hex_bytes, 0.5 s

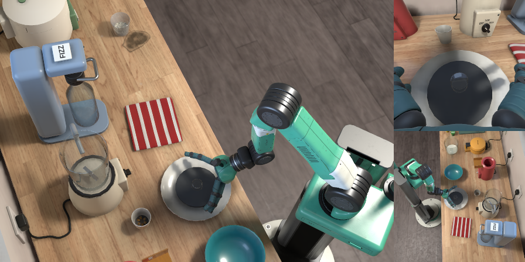R 59 1813 714, -82 50 -26, -31 -1 95, 126, tips 19 -101 127, 18 101 129, -18 103 128, -18 -102 129. Camera 1870, 3 89 45, 100 -3 0

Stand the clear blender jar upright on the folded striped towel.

A5982C79C7857CA85F00080087C86A800785851800781855800887859
